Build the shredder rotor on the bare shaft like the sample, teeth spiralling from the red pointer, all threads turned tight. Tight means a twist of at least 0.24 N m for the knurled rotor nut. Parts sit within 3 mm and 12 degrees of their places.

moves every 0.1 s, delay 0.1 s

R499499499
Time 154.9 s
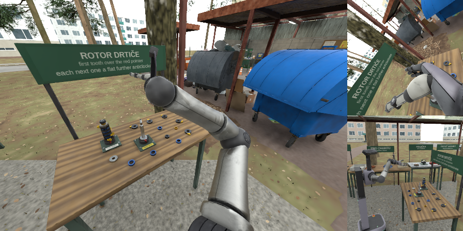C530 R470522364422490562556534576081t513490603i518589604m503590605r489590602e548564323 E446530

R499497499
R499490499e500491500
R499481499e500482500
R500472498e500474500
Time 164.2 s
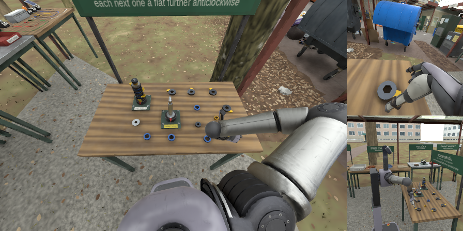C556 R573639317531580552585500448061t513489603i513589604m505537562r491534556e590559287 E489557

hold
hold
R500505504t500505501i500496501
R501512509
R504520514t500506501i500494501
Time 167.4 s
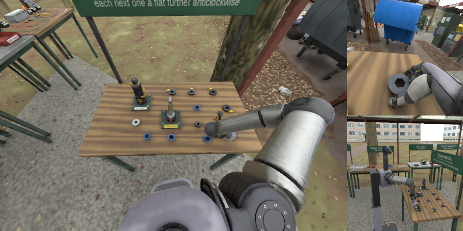C556 R577653324531580552586500448042t512502604i512577605m505537562r491534556e585563295 E489557

Rt500504500i500496500
Rt500505500i500496500
Ri500496500
Rt500504500i500496500
Rt500499500i500496500
Rt500500501i500499500
Rt500507500i501494500m500500499r500500499
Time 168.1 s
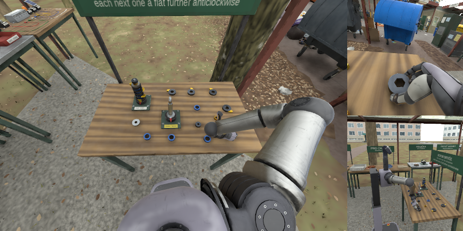C556 R577653324531580552586500448036t513505605i512571605m505537562r491534556e585563295 E489557

Rt500515499i501488499m500500497r500500497
R499498500t500519498i501483498
R498489500m500500497
R495478500500499499500t501518498i502482498m500500497r500500498
R486465501500498499500r500500498
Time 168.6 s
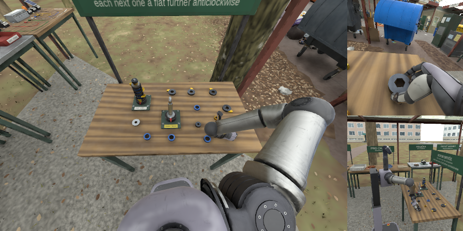C556 R577652324531580551586500448033t512508605i512570605m505537559r491534553e585562294 E489557

R476456502500496499500m500500497r500500498
R463451503500493500500r500500498
R453452505500491500500
R445456506500489500500m500500498r500501498e468469518
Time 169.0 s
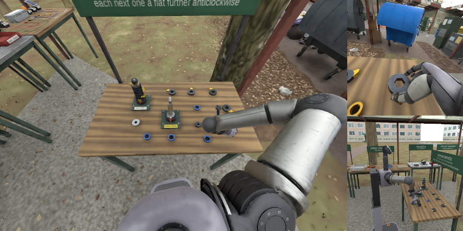C556 R567636325528580553589500454033t512508605i513570605m505537556r492534550e584554293 E489557

R440461506500488499500e454463524
R437465506500487499500e448462523
R436467505500487500500t503518498m500501499r500501498e450468517
R436468505500487500500e448468511
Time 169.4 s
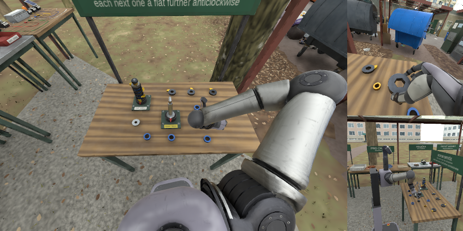C556 R547623328521580557594499467033t512508605i513570605m505537554r491535548e567542301 E489557

R437468505500487500500e449470506
R436468506500487500500
R435469506500487501500
R435470507500487501500
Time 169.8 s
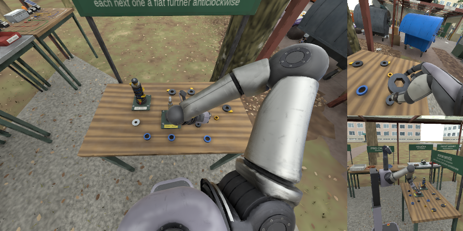C556 R527613330513580559598499480033t513508605i513570605m505538553r491536547e554534303 E489557

R436471507500488500500e457483496
R440473508500488500500e457482492
R446476509500489500500e462486492
R459482509500492500500
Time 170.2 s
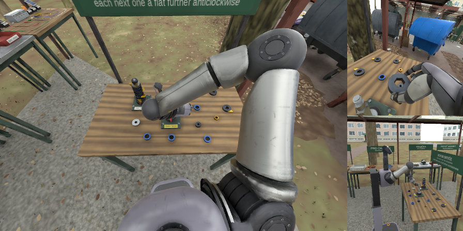C556 R502602333503580560600499497033t513508605i513570605m505538553r491536547e536527301 E489557

R473489510500495500500
R486495507
hold
R498498500501499501500
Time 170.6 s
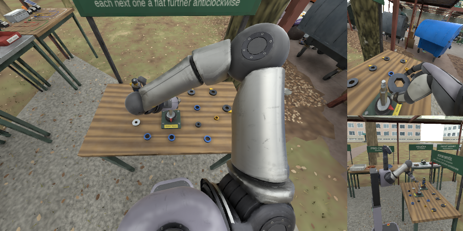C556 R493599336499580560600499502033t513508605i513570605m505538553r491536547e531527301 E489557

hold
hold
R500499508
R500500518
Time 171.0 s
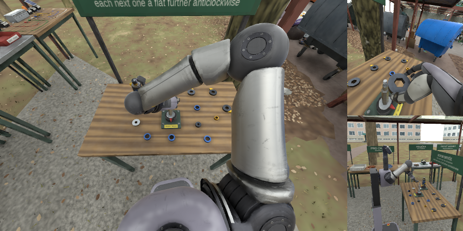C556 R493599337498580560600500503033t513508605i513570605m505538553r491536547e531527301 E489557

R499502527
R499505529
R499508522
R500511511
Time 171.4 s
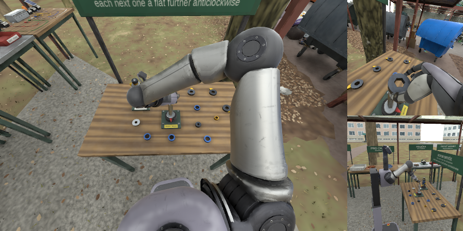C556 R493600346498580560600500503033t513508605i513570605m505538553r491536547e531530303 E489557

R499515503
R499519499
R500525499
R500528499
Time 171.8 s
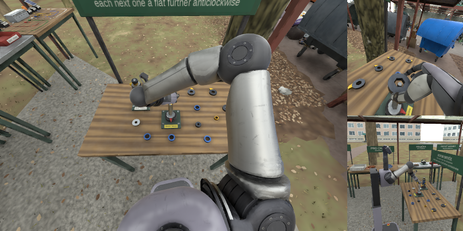C556 R493606348498580560600500503033t513508605i513570605m505538553r491536547e529533305 E489557

R499525499
R499520499
R500521498
R500525498
